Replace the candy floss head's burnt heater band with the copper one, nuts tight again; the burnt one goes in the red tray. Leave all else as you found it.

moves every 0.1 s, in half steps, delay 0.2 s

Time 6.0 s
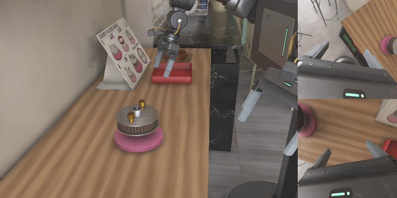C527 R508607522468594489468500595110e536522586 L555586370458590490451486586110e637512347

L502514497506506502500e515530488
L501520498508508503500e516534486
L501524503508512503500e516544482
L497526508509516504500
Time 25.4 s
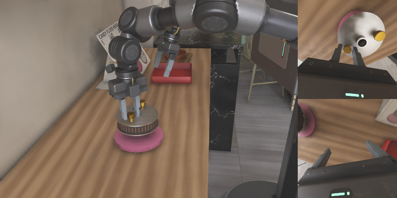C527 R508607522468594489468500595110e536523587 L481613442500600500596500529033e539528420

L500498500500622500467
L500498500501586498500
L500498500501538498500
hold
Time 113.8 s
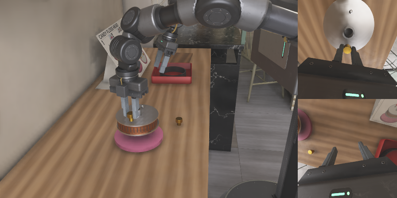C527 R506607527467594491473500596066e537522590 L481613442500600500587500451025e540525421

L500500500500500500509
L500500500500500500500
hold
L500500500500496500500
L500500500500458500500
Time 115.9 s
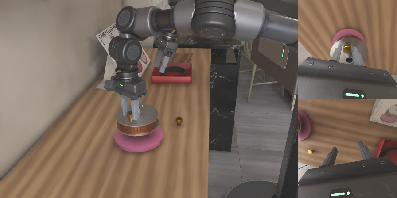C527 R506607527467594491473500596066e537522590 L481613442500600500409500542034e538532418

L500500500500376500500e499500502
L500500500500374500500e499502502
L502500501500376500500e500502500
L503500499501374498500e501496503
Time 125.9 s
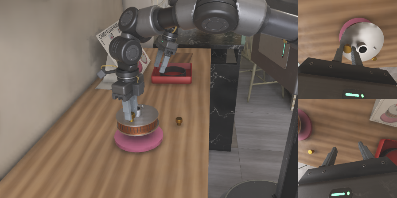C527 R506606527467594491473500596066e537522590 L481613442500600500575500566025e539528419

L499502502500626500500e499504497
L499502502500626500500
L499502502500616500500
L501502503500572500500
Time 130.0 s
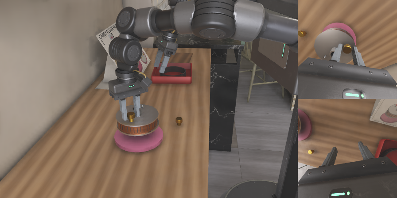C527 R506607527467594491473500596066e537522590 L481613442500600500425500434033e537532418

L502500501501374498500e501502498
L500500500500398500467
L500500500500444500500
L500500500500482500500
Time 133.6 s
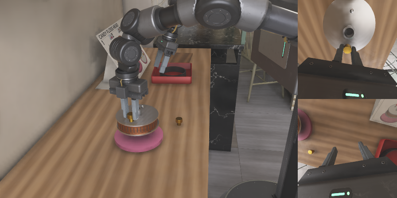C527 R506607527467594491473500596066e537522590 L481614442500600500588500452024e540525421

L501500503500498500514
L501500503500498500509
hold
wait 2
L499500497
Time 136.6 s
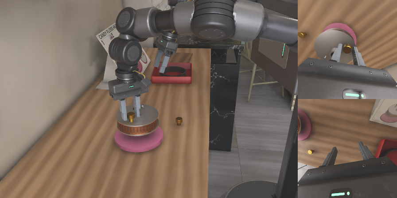C527 R506607527467594491473500596066e537522590 L481614442500600500423500437033e537532418

L500500500500384500500e501500498
L500500500500382500500e500502500
L500500500500402500467
L502500501500448500500
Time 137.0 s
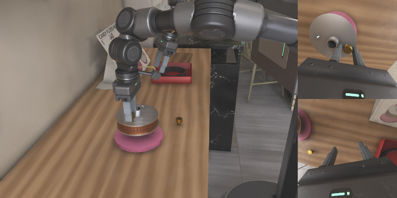C527 R506607527467594491473500596066e537522590 L481614442500600500496500400033e537532419

hold
hold
hold
hold
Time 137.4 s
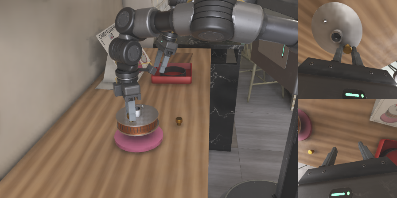C527 R506607527467594491473500596066e537522590 L481614442500600500530500404025e537533418

L500498500500522500500
L500498500500566500500
L500498500500602500500
L500498500500616500500e507472507
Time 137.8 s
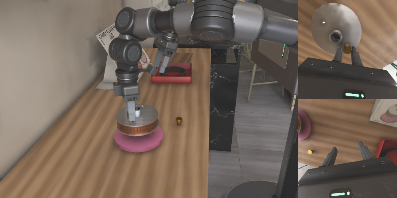C527 R506607527467594491473500596066e537522590 L481614442500600500510500400025e537532418

L500498500500616500500
L500498500500616500500e503490502
L500498500500618500500e499500502
L500498500500618500500e499502502
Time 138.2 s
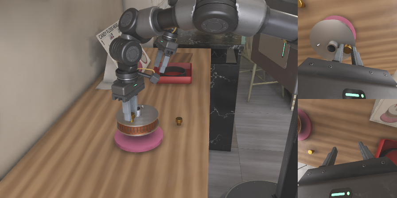C527 R506607528467594491473500596066e537522590 L481614442500600500433500426025e538528419

L500498500500618500500e499500502
L500498500500618500500e499500502
L500498500500616500500e498500503
L500498500500620500500e500500500
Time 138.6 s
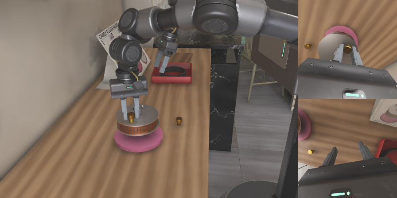C527 R506606527467594491473500596066e537522590 L481614442500600500400500501025e538528419

L500498500500620500500e500500500
L500498500500618500500e499502502
L500500500500618500500
L500500500500618500500e501498503
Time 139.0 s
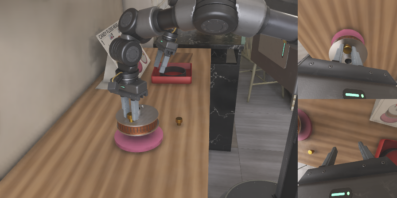C527 R506607527467594491473500596066e537522590 L481614442500600500444500583025e538529419

L500500500500618500500e499502502
L500500500500620500500e498504499
L500500500500618500500e499500502
L500500500500620500500e501498503
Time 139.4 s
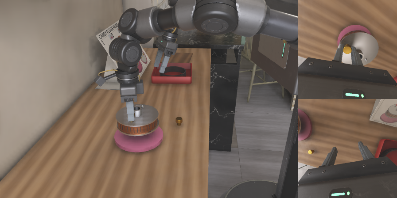C527 R506606527467594491473500596066e537522590 L481614442500600500514500599025e538528419

L500500500500620500500e502498501
L499500502500618500500e502498501
L499500502500618500500e500502500
L499500502500618500500e501502498
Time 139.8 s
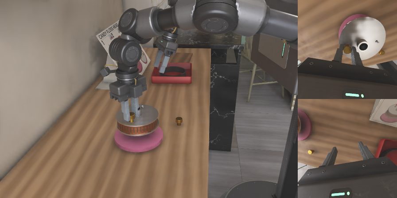C527 R506607527467594491473500596066e537522590 L481614442500600500584500555025e538528420

L500500500500608500500
L500500500500588500500
L500500500500570500500
L500500500500562500500
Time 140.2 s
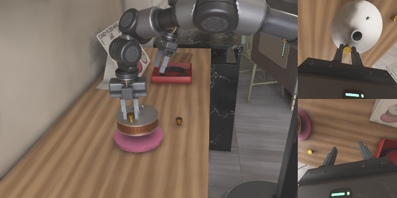C527 R506607527467594491473500596066e537522590 L481614442500600500599500485025e539527420

L500500500502550501500
L500500500502528501500
hold
hold
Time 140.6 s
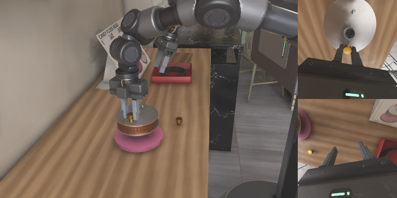C527 R506607527467594491473500596066e537522590 L481614442500600500589500454025e540525421

L500500500500504500514
L500500500500504500509
hold
hold
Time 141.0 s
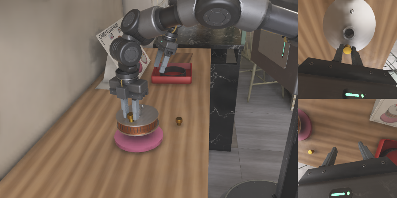C527 R506607527467594491473500596066e537522590 L481614442500600500588500453039e540525421

L500496500500500500500
L500474500500496500500e503492502
L502450501500490500509e508480503
L521450516500458500500
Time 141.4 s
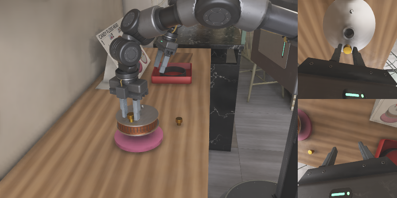C527 R506607527467594491473500596066e537522590 L481612442500600500588500453033e540524421

L546472532500420500500
L568502546498398499500
L580522556500392500500
L589536562501388498500
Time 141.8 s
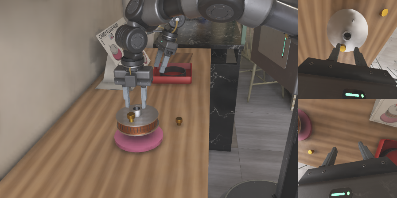C527 R506606527467594491473500596066e537522590 L491607449500600500600500509042e541521416

L590542563501390498500
L593546567501388498500
L591548565500390500500e485542509
L582550557500394500500e489522524
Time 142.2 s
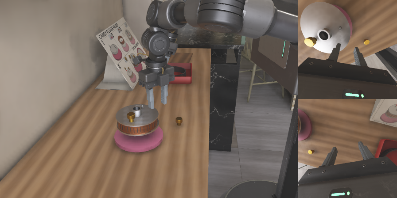C527 R506607527467594491473500596066e537522590 L507614461500600500571500571042e539529411

L570552550501402498500e493506533
L544550531501428498500e493512526
L520546513501460498500
L503530502501486498500
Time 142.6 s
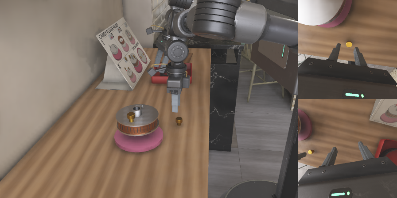C527 R506606528467594491473500596066e537522590 L522626472499600500509500600042e537533417

hold
L501502498500500500500
hold
hold
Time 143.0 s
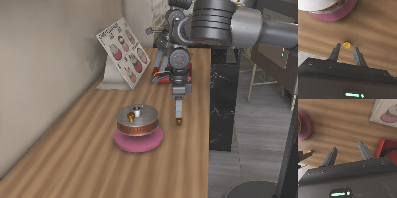C527 R506607527467594491473500596066e537522590 L522629471500600500506500600042e536536417

L500520500
L500540500
L502544501
L500534500
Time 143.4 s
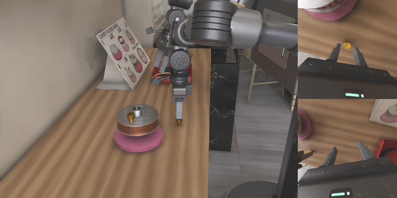C527 R506607527467594491473500596066e537522590 L522633471500600500506500600042e536539417

L500518500
hold
L502500501
L502500501500500500460
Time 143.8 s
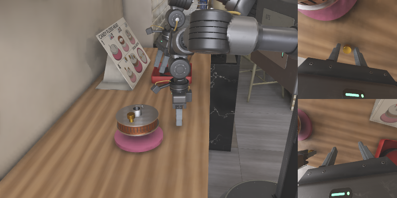C527 R506607527467594491473500596066e537522590 L522637471500600500506500600042e535542418

L500500500500500500460
L500500500500500500460
L500500500500500500468
hold
hold
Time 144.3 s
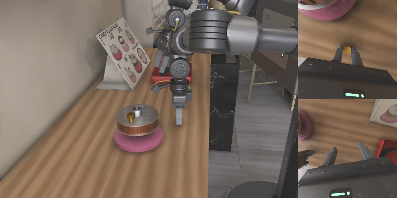C527 R506607527467594491473500596066e537522590 L522638472500600500506500600025e535542418

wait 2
L500474500500496500500
L498448499500486500500
L492440497500454500500e510454495
L484452495500420500500e510458499
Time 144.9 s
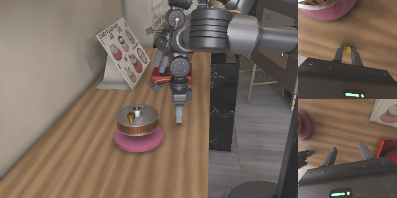C527 R506607527467594491473500596066e537522590 L522633472500600500502500600025e536539417

L471458493500398500500e508468498
L460460491500390500500e507474500
L457460489500386500500e508470505
L455462488500388500500e509468508
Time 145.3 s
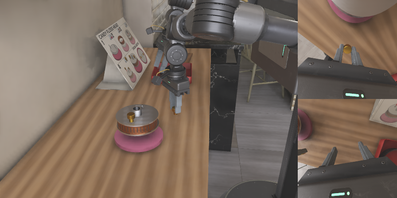C527 R506607527467594491473500596066e537522590 L516623470500600500440500580025e538532417

L454462490500388500500e506476509
L453462489500386500500e506478513
L451464488500386500500e505482515
L451466488500386500500e506478520
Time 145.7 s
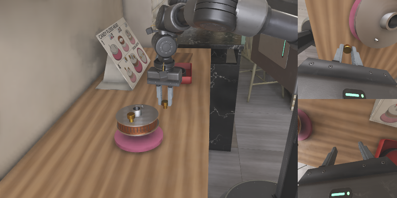C527 R506607527467594491473500596066e537522590 L506615467500600500400500501025e539527419

L451468488500386500500e505484522
L453468489499386502500e504486527
L454472490500386500500e502492527
L459476490500390500500e500496526
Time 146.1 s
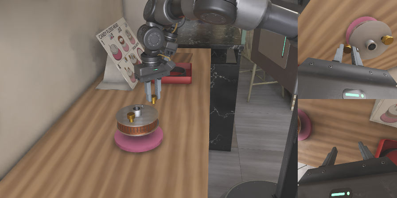C527 R506607527467594491473500596066e537522590 L497609465500600500424500435025e540523423

L468488491500404500500e495508518
L478500493499426502500e494516510
L489516498499456502500e493520503
L497524501500480500500
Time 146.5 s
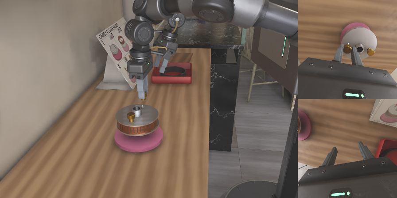C527 R506607527467594491473500596066e537522590 L490606463500600500486500401025e539524427

L500518500500494500500
hold
hold
hold
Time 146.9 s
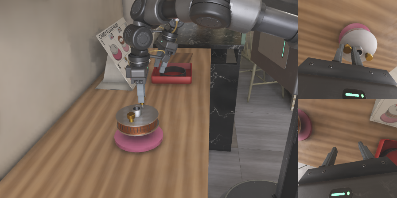C527 R506607527467594491473500596066e537522590 L489609463500600500491500400025e538527427

hold
L502500501
L502504501
L503506499
L501508498
L500508500
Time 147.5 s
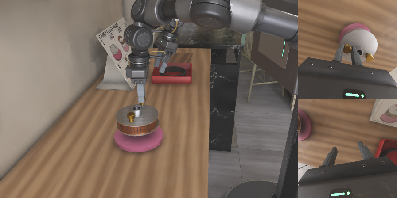C527 R506607528467594491473500596066e537522590 L490610463500600500491500400025e538528427

L500508500
L500508500
L500506500
hold
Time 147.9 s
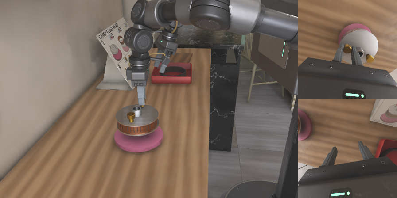C527 R506607527467594491473500596066e537522590 L489612463500600500491500400025e538529427

hold
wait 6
L502500501500548500500
L502502501502598501500
L502502501500624500500
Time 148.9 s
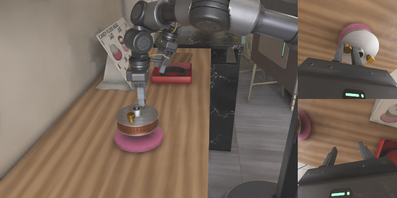C527 R506607527467594491473500596066e537522590 L489612463500600500489500401025e538529427

L502502501500624500500e510472511
L502502501500626500500
L502502501500624500500e506486506
L502502501500624500500e502498501
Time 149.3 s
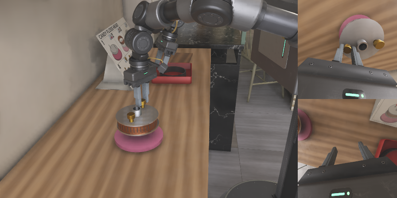C527 R506606527467594491473500596066e537522590 L489613463500600500417500444025e540523428

L502502501500624500500e500502500
L502502501500624500500e500502500
L502502501500624500500e498504499
L502502501500624500500
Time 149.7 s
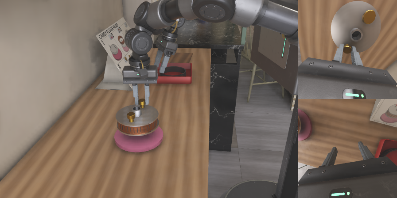C527 R506607527467594491473500596066e537522590 L489613463500600500404500529025e540523429

L502502501500626500500e500498500
L503502499500624500500e499502497
L503502499500622500500e499506494
L503502499500624500500e498506496
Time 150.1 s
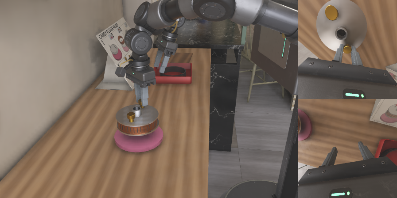C527 R506607528467594491473500596066e537522590 L489613463500600500473500596025e540522429

L503502499500624500500
L503502499500624500500e501498498
L503502499500626500500e500502496
L503502499500624500500e499504494
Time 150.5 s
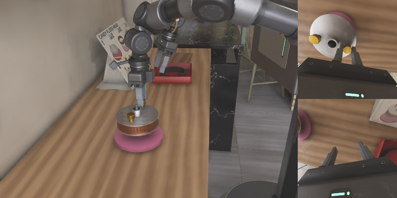C527 R506607527467594491473500596066e537522590 L489613463500600500548500588025e540522429

L503502499500624500500e499504494
L503502499500624500500e499502497
L503502499500624500500e501500498
L503502499500624500500e501500498
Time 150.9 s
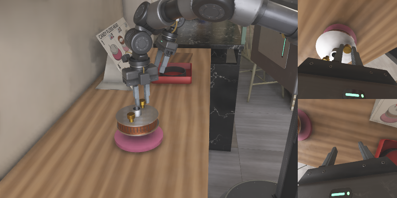C527 R506607528467594491473500596066e537522590 L489613463500600500600500506025e540523429

L503502499500616500500
L503502499500576500500
hold
hold
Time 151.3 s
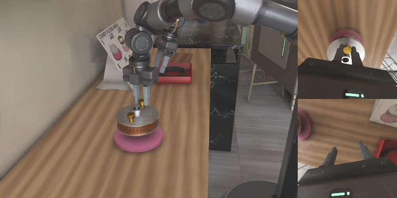C527 R506607527467594491473500596066e537522590 L489613463500600500579500439025e541521430

hold
L500500500500500500500
hold
hold
hold
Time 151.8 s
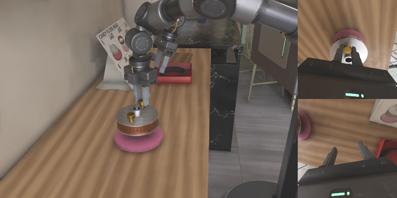C527 R506607527467594491473500596066e537522590 L489613463500600500575500434025e541521430

L500500500500500500514
L500500500500500500509
hold
hold
hold
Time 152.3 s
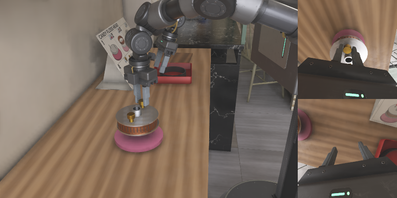C527 R506607527467594491473500596066e537522590 L489613463500600500575500434038e541521430

hold
L501500498500480500500
L501500498502434501500
L500502500502394501500
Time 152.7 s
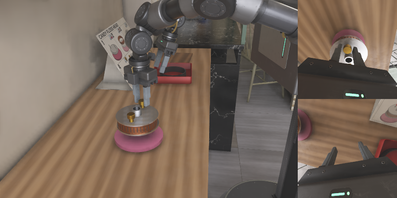C527 R506607527467594491473500596066e537522590 L489613463500600500576500435034e540522430

L502502501501376498500
L500500500501374498500
L500500500500376500500
L500500500498376499500e496514500
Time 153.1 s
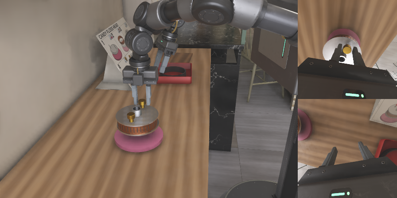C527 R506607527467594491473500596066e537522590 L490613463500600501600500503034e538527427

L502500501498376499500e501502503
L502500501500376500500e500500500
L500500500500374500500e499502497
L501500498500372500500e498502499
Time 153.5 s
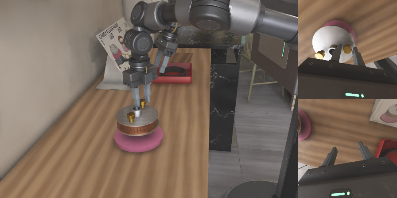C527 R506607527467594491473500596066e537522590 L490613463500600500561500579034e538529427

L500500500500374500500e501498498
L500500500500374500500e500500500
L500498500500374500500e501498503
L502498501500376500500e501496503
